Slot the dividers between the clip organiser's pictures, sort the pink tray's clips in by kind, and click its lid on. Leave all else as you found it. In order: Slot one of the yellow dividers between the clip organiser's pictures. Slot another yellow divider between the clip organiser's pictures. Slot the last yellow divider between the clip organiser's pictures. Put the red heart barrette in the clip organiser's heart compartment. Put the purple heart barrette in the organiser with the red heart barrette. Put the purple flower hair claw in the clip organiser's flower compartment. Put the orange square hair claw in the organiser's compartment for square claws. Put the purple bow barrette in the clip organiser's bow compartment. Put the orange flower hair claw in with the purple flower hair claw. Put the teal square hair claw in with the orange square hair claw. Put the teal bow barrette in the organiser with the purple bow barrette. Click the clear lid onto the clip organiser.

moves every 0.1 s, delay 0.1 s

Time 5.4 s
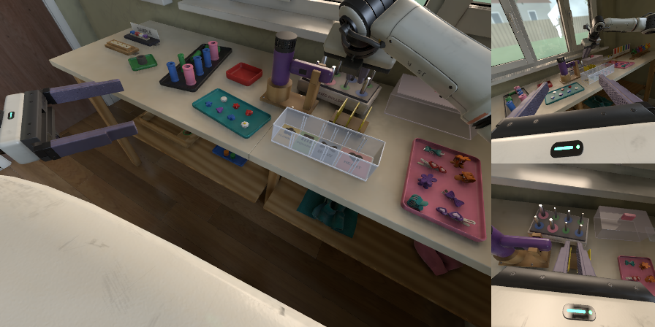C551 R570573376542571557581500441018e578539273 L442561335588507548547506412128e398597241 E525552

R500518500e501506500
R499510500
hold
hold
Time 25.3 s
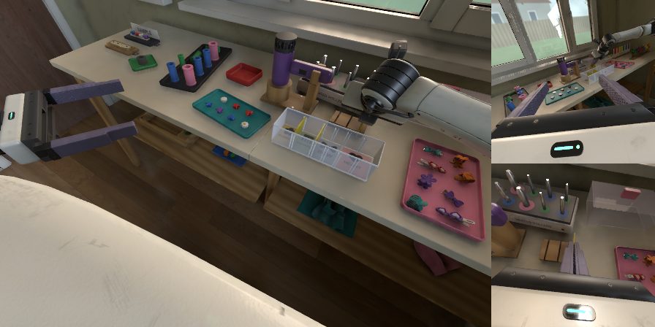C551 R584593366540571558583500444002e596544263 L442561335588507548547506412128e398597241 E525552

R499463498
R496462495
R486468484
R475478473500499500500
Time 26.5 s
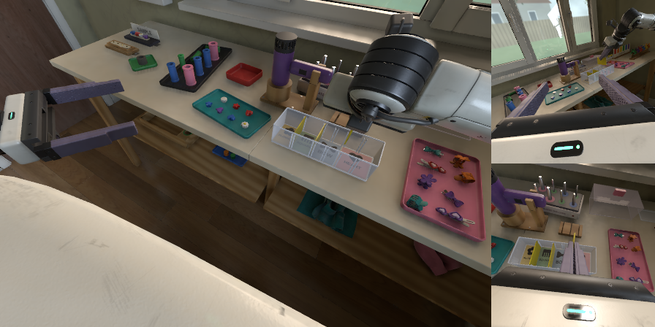C551 R561576341537571560585501447002e599536261 L442561335588507548547506412128e398597241 E525552

R500503500
hold
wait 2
R500501500
R500504500
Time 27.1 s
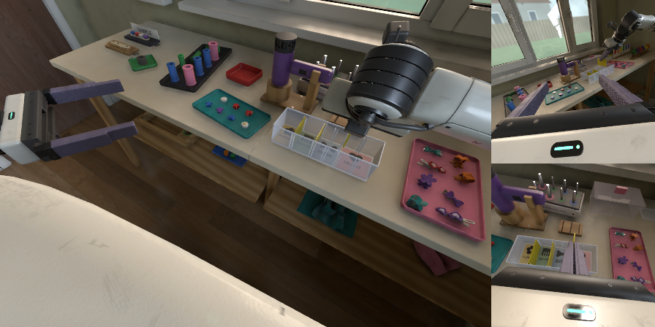C551 R561578341537571560585501447002e600537261 L442561335588507548547506412128e398597241 E525552

R500506500
R499506500
R499505500e500499500
R500505500
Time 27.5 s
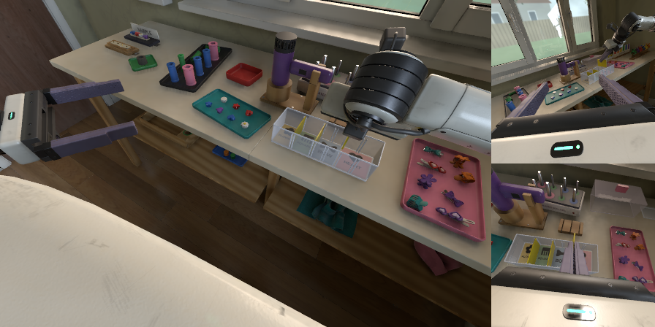C551 R561580341537571560585501447002e600538261 L442561335588507548547506412128e398597241 E525552

R500506500
R500506500
R500505500
R500505500
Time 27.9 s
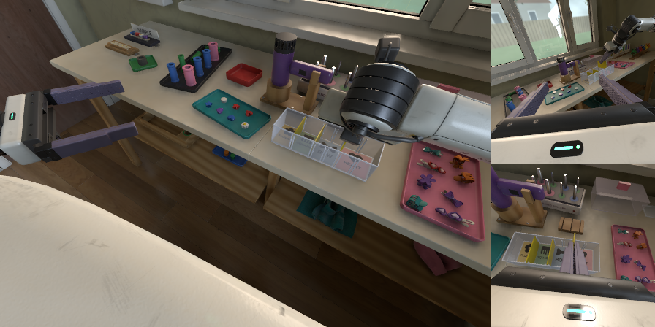C551 R561582341537571560585501447002e600539261 L442561335588507548547506412128e398597241 E525552

hold
R500501500
hold
hold
R500507500
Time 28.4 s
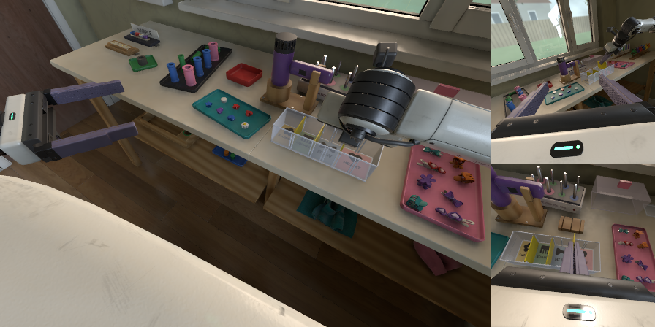C551 R561584341537571560585501447002e600540261 L442561335588507548547506412128e398597241 E525552

R500515500
R500519500500500499500
R500519500
R500517500
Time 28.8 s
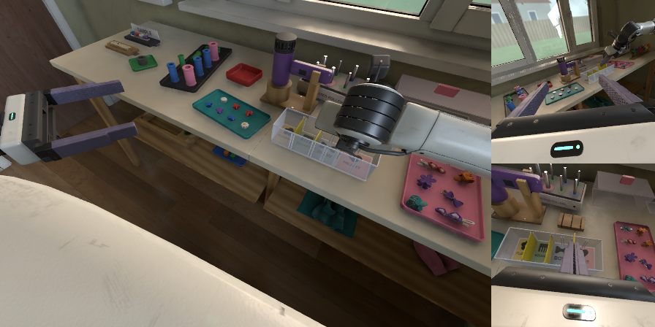C551 R561589341538571560585500447002e599542261 L442561335588507548547506412128e398597241 E525552

R500515500500500500516
R500508500
hold
hold
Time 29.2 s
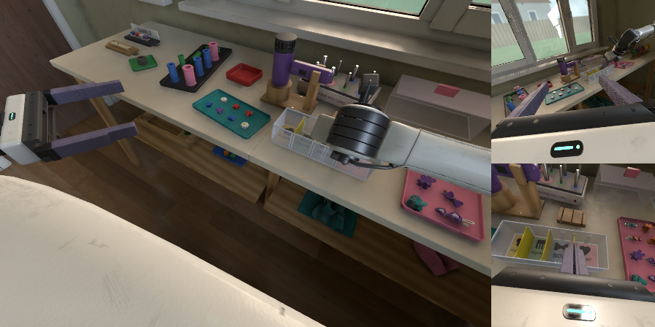C551 R561595341538570560585500447002e599546261 L442561335588507548547506412128e398597241 E525552

hold
hold
hold
hold
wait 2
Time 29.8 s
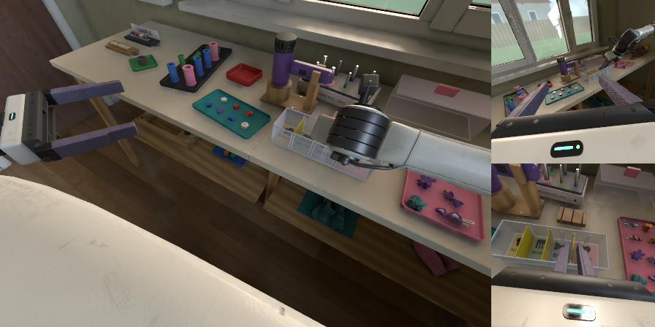C551 R561595341538570560585500447018e599546261 L442561335588507548547506412128e398597241 E525552

hold
hold
R500487500
R500473500
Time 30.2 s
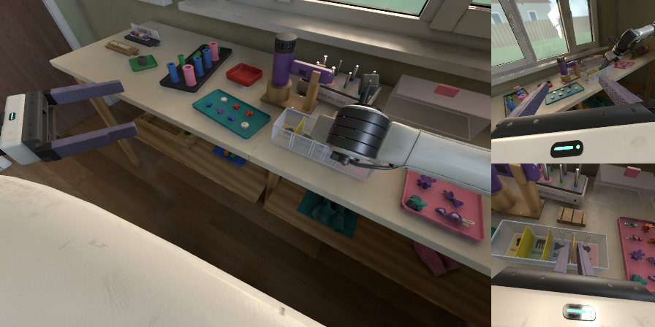C551 R561595341538570560585500447018e599546261 L442561335588507548547506412128e398597241 E525552

R502463498500499500500
R506460494501497499500
R514461486504494498500
R522464477506491498500
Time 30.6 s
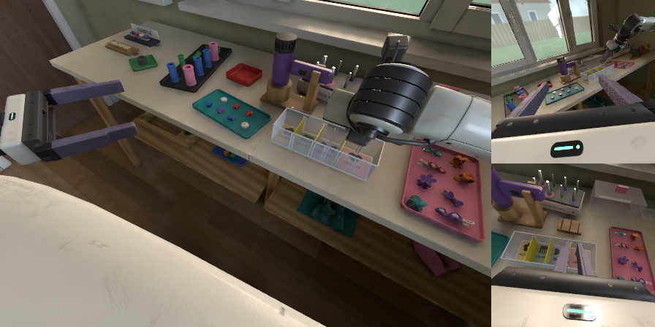C551 R563578339536569563587500450018e602539260 L442561335588507548547506412128e398597241 E525552

R526467473507489498500e540487456
R527469471508489497500e539488447
R528472470507489497500
R528475469507488498500
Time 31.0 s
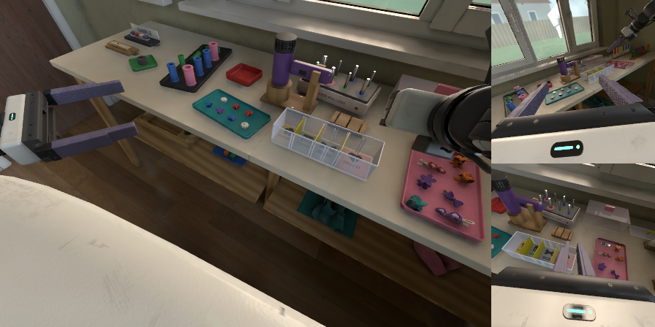C551 R574564327527560575594501465018e618533241 L442561335588507548547506412128e398597241 E525552

R529478467507487498500
R530480466506487498500
R532483468506487498500
R534486469506487499500
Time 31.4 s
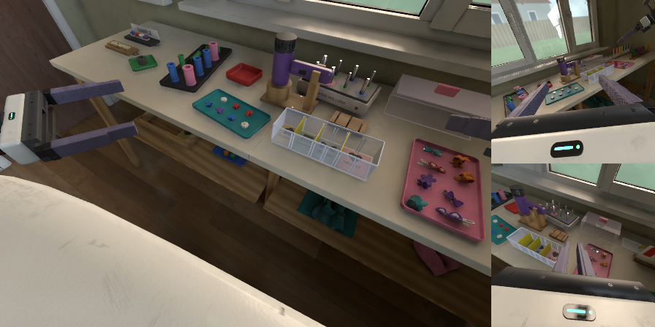C551 R587554313513551585599501484018e629533207 L442561335588507548547506412128e398597241 E525552

R531490466505487499500
R526493464505488499500
R520495471504491499500
R515497481503493500500
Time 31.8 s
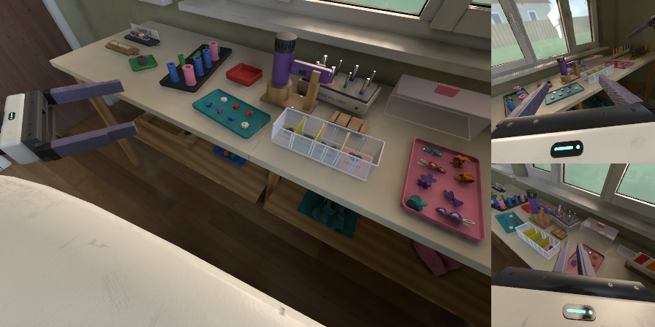C551 R599550298498544590600500502018e623533169 L442561335588507548547506412128e398597241 E525552

R509499490e491502483
R506500494501498500500
hold
hold
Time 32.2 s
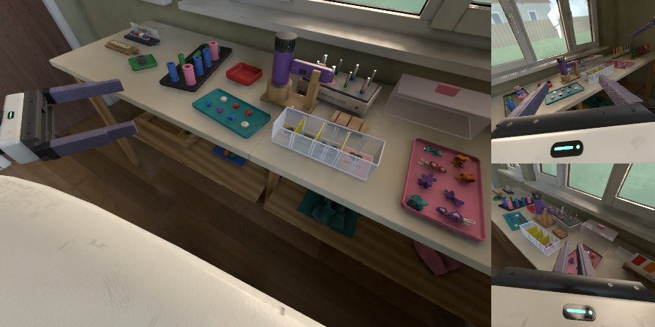C551 R603549293493542591600500508018e617532159 L442561335588507548547506412128e398597241 E525552

hold
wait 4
R499501500
hold
R500500500
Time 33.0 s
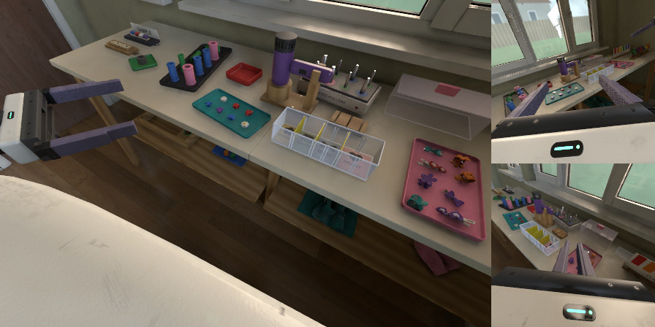C551 R603550294493542590600500508018e617532159 L442561335588507548547506412128e398597241 E525552

hold
B505500496
B517500486
B532499472
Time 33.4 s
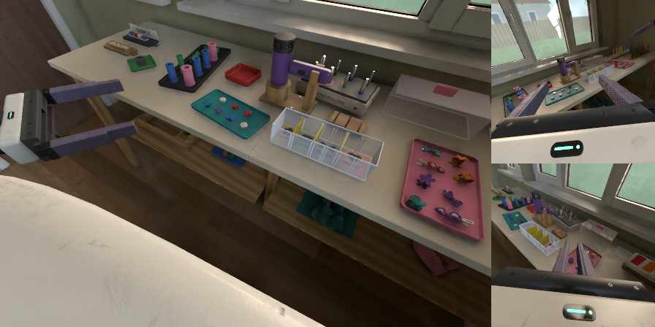C551 R603549294493542591600500508018e617532159 L442561335588507548547506412128e398597240 E525552

R501502501499500500500 L502501502 B544498461
R501501500 B550498456
B549498458
B540499466
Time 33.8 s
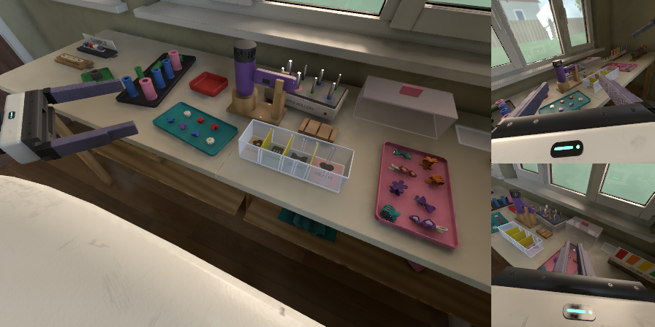C551 R603550293493543590600500508018e617532158 L442561335588507548547506412128e397597237 E525552

B525500478
R499499499
L498499498
hold
